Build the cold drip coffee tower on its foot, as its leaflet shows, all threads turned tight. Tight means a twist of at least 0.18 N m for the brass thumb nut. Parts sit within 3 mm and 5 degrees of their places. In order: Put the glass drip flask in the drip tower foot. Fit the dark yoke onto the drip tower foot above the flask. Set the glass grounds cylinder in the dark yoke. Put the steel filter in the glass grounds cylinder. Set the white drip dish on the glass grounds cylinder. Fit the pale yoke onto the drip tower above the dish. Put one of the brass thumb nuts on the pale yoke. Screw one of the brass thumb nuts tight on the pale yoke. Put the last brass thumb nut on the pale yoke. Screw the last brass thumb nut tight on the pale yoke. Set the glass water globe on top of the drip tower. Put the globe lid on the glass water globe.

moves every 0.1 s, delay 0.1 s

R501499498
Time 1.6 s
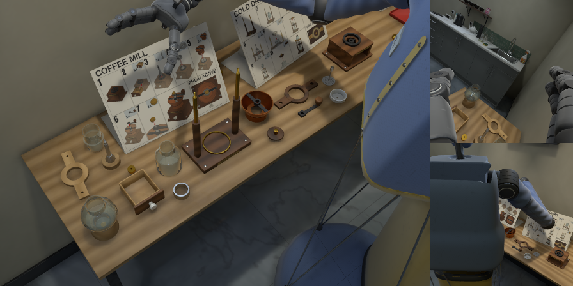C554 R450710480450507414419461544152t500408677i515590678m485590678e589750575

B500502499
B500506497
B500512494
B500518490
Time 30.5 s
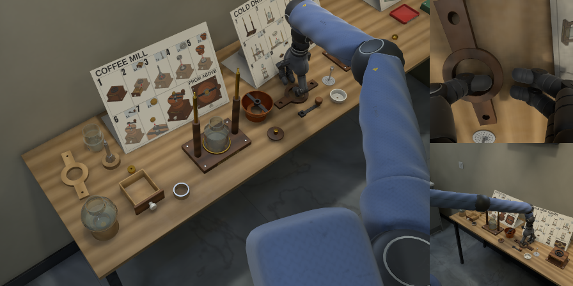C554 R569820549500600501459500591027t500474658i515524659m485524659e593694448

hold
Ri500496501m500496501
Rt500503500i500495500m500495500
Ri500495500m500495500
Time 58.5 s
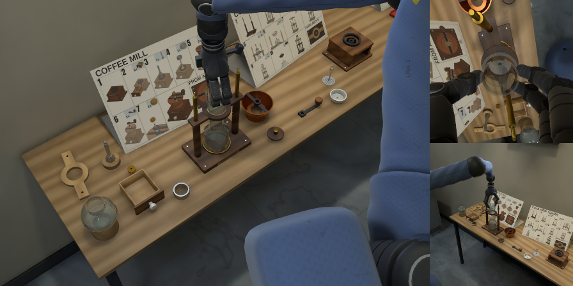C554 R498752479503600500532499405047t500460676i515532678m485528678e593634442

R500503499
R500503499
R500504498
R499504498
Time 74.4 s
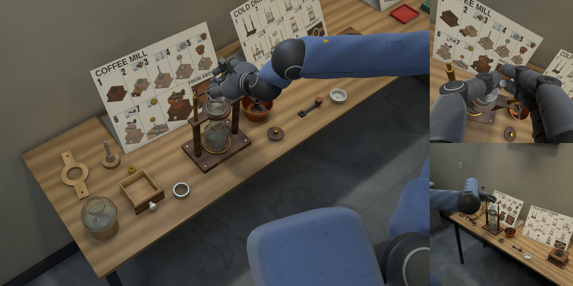C554 R500739481459561568566468568001t500488677i515508676m485514679e644665429

R499500498
R499501498500500499500
R499502498
R499503498
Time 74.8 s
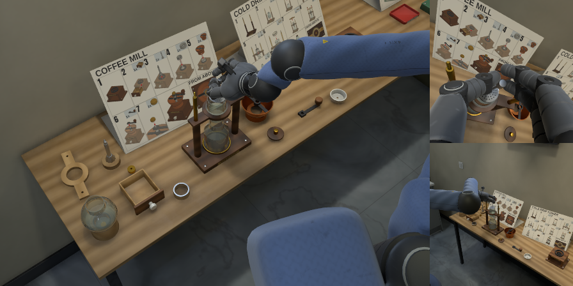C554 R500740481459561568565468569001t500487677i515508676m485513679e644665429

R499504498
R500504498
R500504498
R500504498
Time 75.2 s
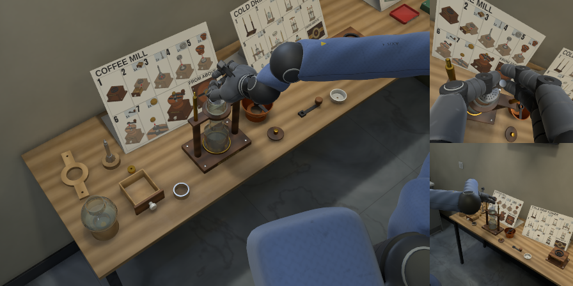C554 R500742481459562568565468569001t500487677i515508676m485513679e644665430

R499504498
R499504498
R500504498
R500504498
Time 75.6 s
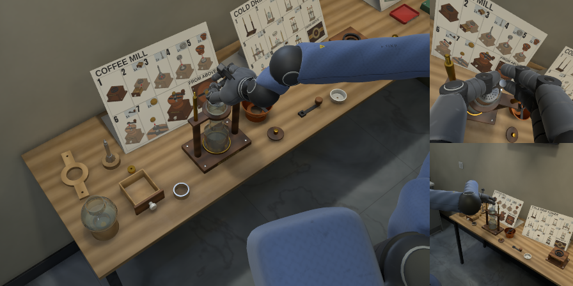C554 R500745481459561568565468569001t500487677i515508676m485513679e643666430

R500504498
R500504498
R500504498
R499503498
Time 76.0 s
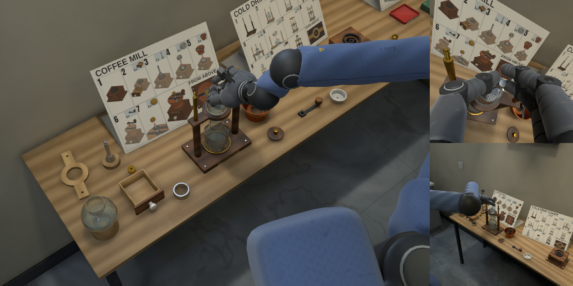C554 R500747481459562568565468569001t500487677i515508676m485513679e644667430

R499504498
R500504499
R500504499
R500504498
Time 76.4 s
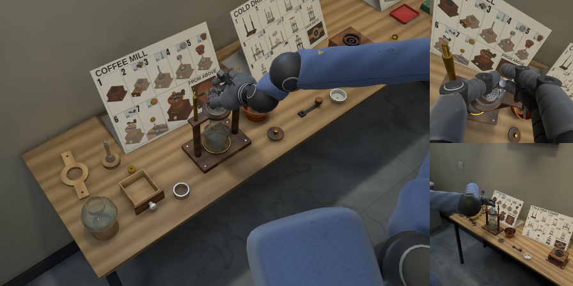C554 R500750481459562568565468569001t500487677i515508676m485513679e643668430

R500504498
R500504498
R499503498
R499503498
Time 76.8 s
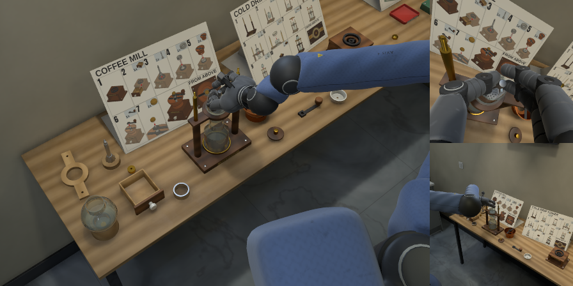C554 R500752481459561568565468569001t500487677i515508676m485513679e644669430

R499504498
R500504498
R500504498e502500499
R500502499
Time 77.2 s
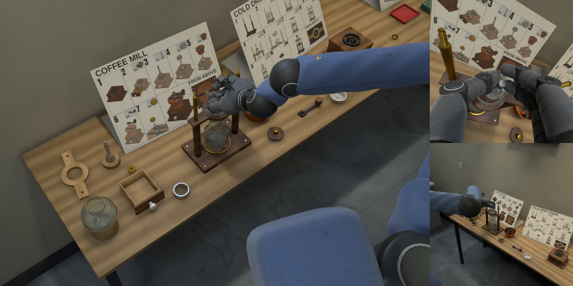C554 R500755480459561568565468569001t500487677i515508676m485513678e643670430

R500497498
hold
hold
R499498499
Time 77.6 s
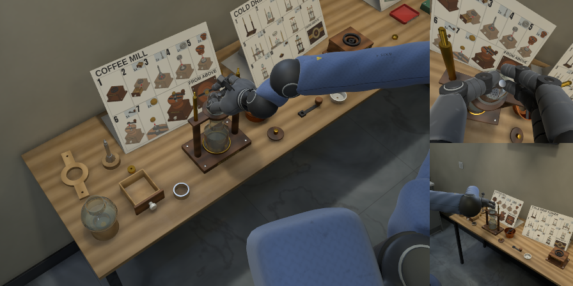C554 R500755480459561568565468569001t500487677i515508676m485513678e643670430

hold
hold
Rt500503499m500496498e504506499
R500497497t500501500m500499500
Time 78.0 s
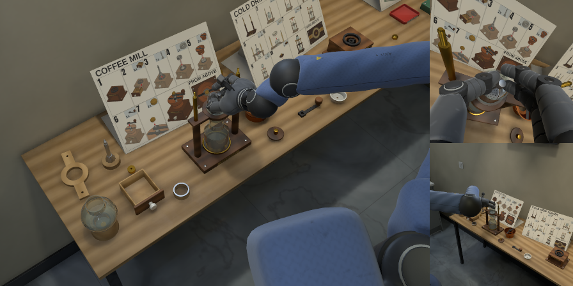C554 R500754481459561568565468569001t500487677i515508676m485513678e643670430

R501497497t500499500i500501500m500501500
Rt500497500i500503500m500502500
R500497498t500496499i500504500m500503499
R501495497t500492500i500509501m500507500
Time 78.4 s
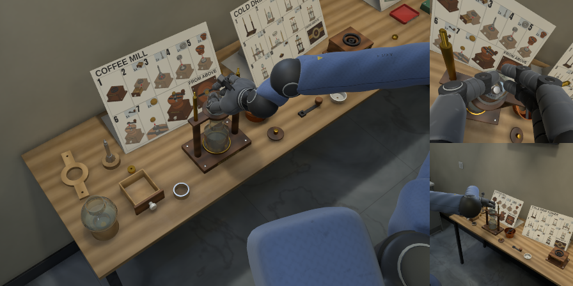C554 R500754480459561568565468569004t500485677i515509676m485515678e644671430

R503488493t500493500i500509502m500506500
R506481488i500508501
R507478486i500505501
R508480487500501499500
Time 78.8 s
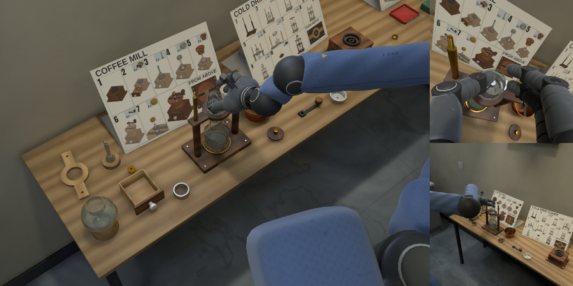C554 R502749477459561568565468569019t500478677i515519677m485521678e646670429

R514489493499503499500
R522500497497505500500
R531508501496507500500
R536510502496509499500
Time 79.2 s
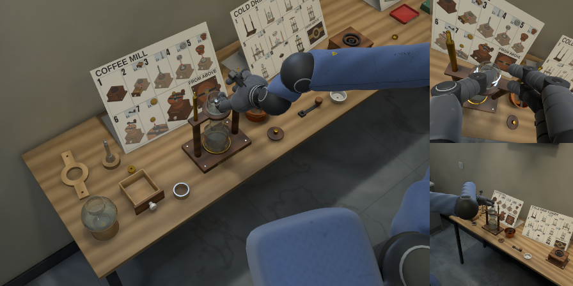C554 R510747475463563568568469566021t500477677i515520678m485521678e650669426

R530508502496509499500
R520505501497507499500
R509502500
hold
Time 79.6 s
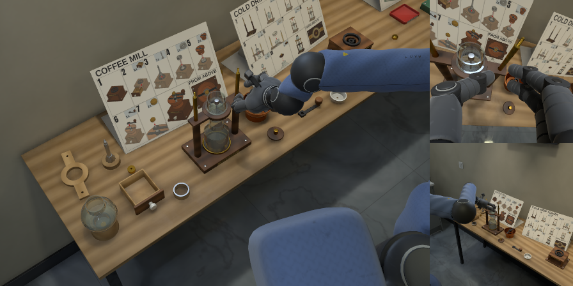C554 R521750477470567568575472560021t500477677i515520678m485521678e655671422

hold
hold
R505501502500502500500t500492500i500508501m500508500e505499497
R511505505499503500500t500484500i500517501m500516500
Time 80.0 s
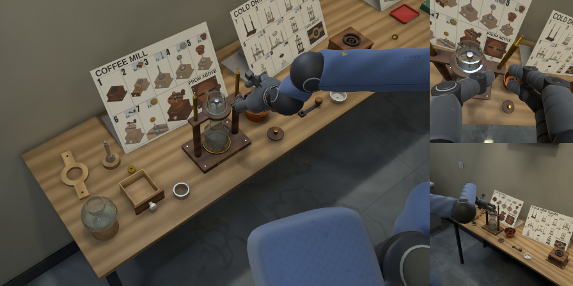C554 R521751477471567568575472560021t500477677i515521678m485521678e655671422

R520510511497506500500t500477500i500524500m500523500
R528515516496509501500t500482500i500519500m500519500
R536518521496514501500t500489499i500512499
R541522524496518501500
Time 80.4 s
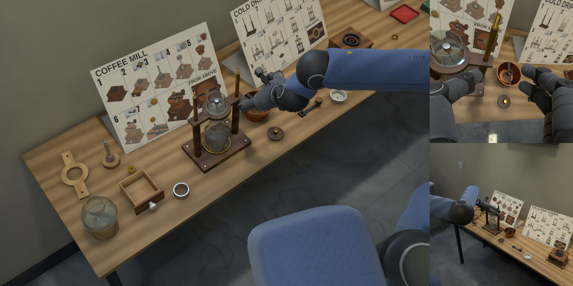C554 R531756483477570568581475553066t500454677i515543679m485543678e658671420

R542523525496521502500
R542523525497522503500
R541523524498523503500e494501505
R540523524499524504500e491499507
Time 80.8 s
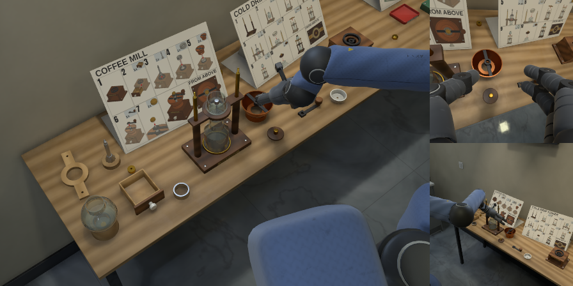C554 R549767494494573568594481528072t500452676i515547678m485546678e659673419

R540522525501525504500
R540522524501525503500
R539524524502525502500
R538523525502525501500
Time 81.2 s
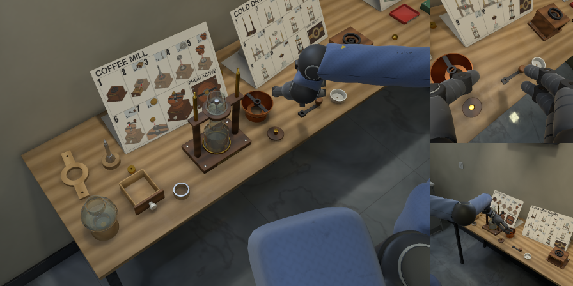C554 R568778506516573566599487490072t500452676i515547678m485546678e653674424

R538524526503525499500
R538523526504524497500e464504523
R539524526505523495500e461507524
R539523525505521495500e463509521
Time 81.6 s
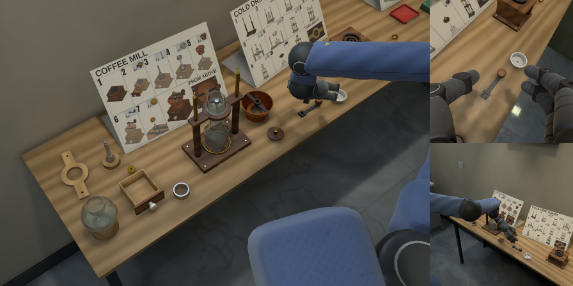C554 R583788517537570561591487461072t500452676i515547678m485546678e644675430

R536522523505517495500
R531518520505513495500
R523512514504509497500
R515507508502505498500
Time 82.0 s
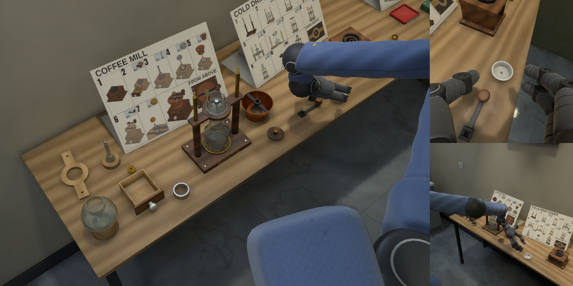C554 R599798527555563555578485439072t500452676i515547678m485546678e631680437

R507502503501502499500
hold
hold
hold
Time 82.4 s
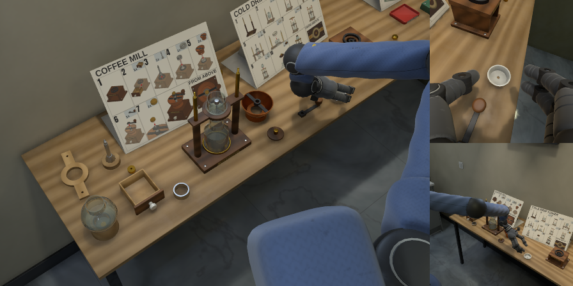C554 R601799528556563554577484438072t500452676i515547678m485546678e630681437

hold
R500498499
R500497499
R500497499
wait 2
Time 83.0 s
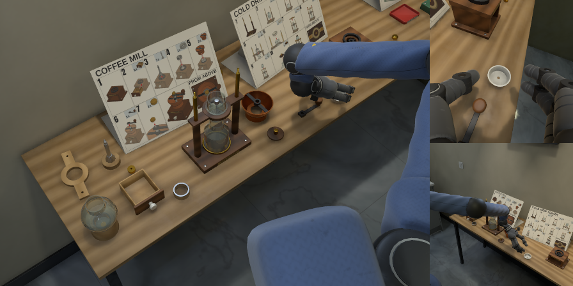C554 R601798528556562554577484438072t500452676i515547678m485546678e630681437

R503505499
R508512501
R514522505
R517528509501500500500
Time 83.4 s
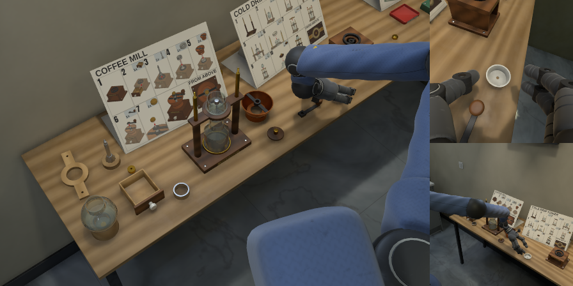C554 R603802529557562554577484438072t500452676i515547678m485546678e630682437

R516527509
R512521509e493509502
R508514506
R505509503
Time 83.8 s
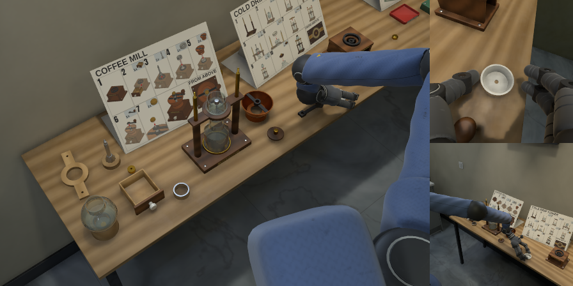C554 R609813534557562554576484437072t500452676i515547678m485546678e629686438

R503504501
Rt500499501
hold
R503503499
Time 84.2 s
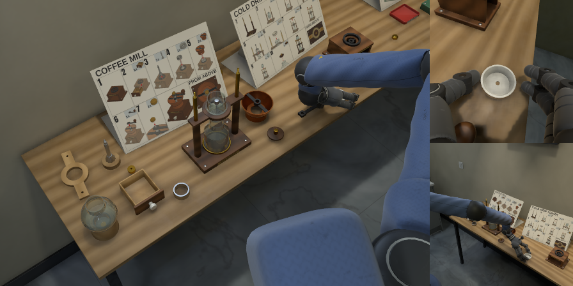C554 R610814534556562555577486438071t500453676i515547678m485546678e629687437

Rt500498501
R504504499t500497501
R505506499
hold
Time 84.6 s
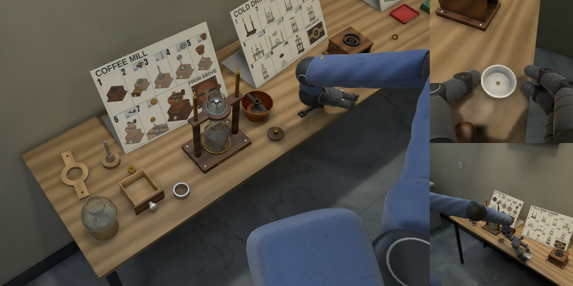C554 R610814534555562556577487438070t500454676i515547678m485546678e630687437

Rt500497501
Rt500497502m500501500
Rt500496502
Rt500502501i500496500m500496500
Rt500511500i500488500m500488500
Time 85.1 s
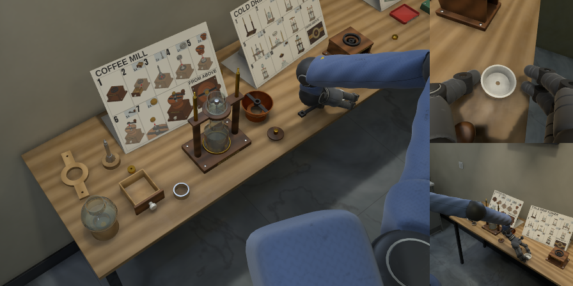C554 R610814534555562556578488438070t500453677i515547678m485546678e630687437

Rt500512500i500488500
Rt500512500i500488500m500488500
Rt500506500i500495500m500488500
Rt500506500i500495500m500488500
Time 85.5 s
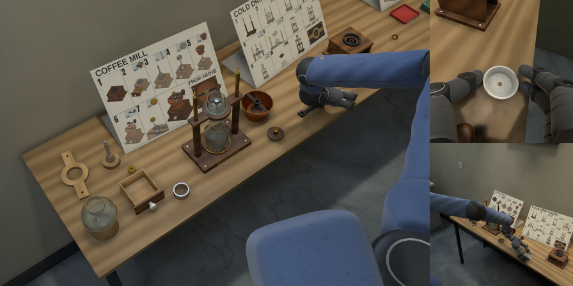C554 R610814534555562556577487438057t500460677i515535678m485543678e629687437

Rm500488499
Rm500488499
Rt500506499m500493499
hold
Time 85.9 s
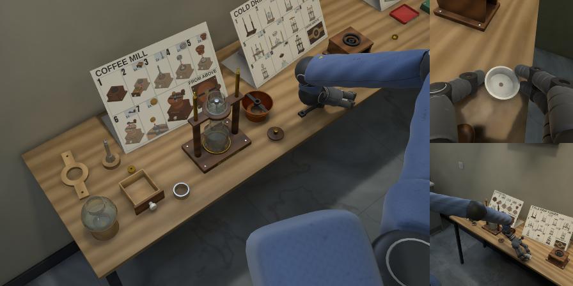C554 R610814534556562555577486438051t500462677i515530678m485541679e629687437

Rt500502500
Rt500502500i500499500m500497500
R503506498t500505499i500497499m500495499
Rt500508499i500494499m500492499
Rt500508498
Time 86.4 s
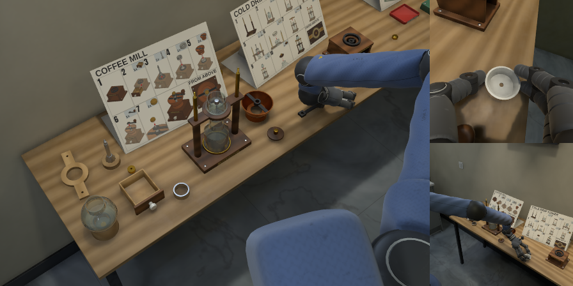C554 R610814535556562555577486438050t500463676i515529678m485542678e628687438

hold
Rt500507498m500491499
Rt500507499i500499500
hold
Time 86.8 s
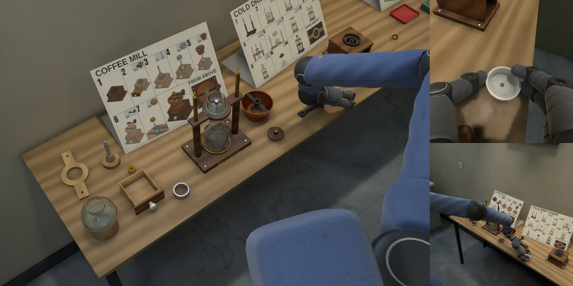C554 R610815535557562555577485438045t500466676i515525677m485542678e628687438

R500498499500500500500
hold
hold
Ri500499500m500490499
hold
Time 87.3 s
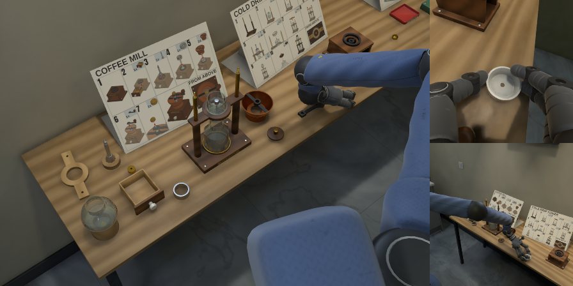C554 R610815535557562555577485438044t500467676i515524677m485542678e628687438

R499497498
Rt500507499m500490499
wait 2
R500498498t500505499m500492499
R501502498t500501500m500497500
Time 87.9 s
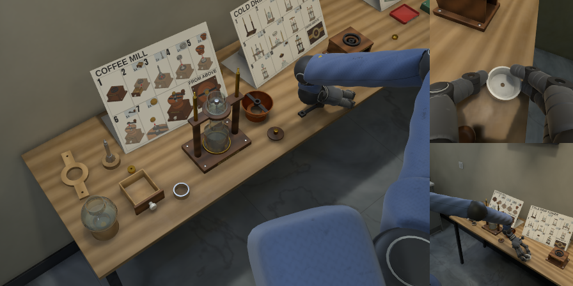C554 R610814535557562555577485438043t500467676i515523677m485542678e628687438

R502506497499500500500t500499500i500501500m500501500
Rt500497500i500503500m500502500
R502506497t500496500i500504500m500503500
Rt500495500i500505500m500504500
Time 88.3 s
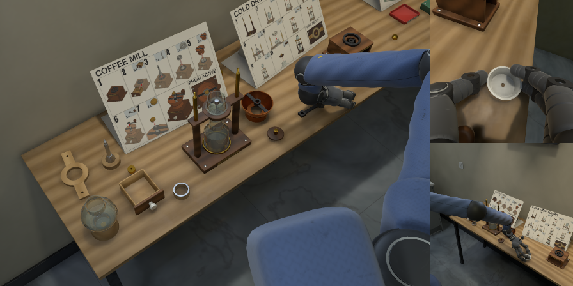C554 R610815535557562555577485437045t500466676i515524677m485544678e628687438

Rt500485501i500520501m500513500
Rt500482501i500519501m500516500
Rt500480501m500515500
Rt500479501m500502500
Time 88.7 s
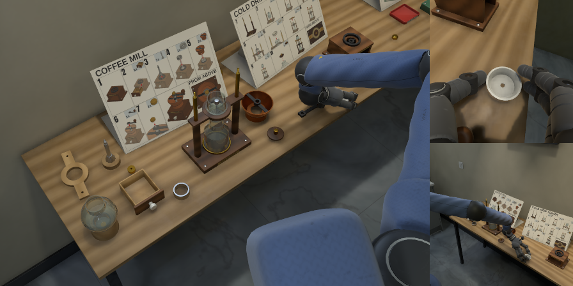C554 R611815535557561555576486437060t500464675i515540678m485554678e629687437

Rt500478502i500503500m500494500
Rt500477502m500491500
Rt500476502m500491500
Rt500474502m500493500
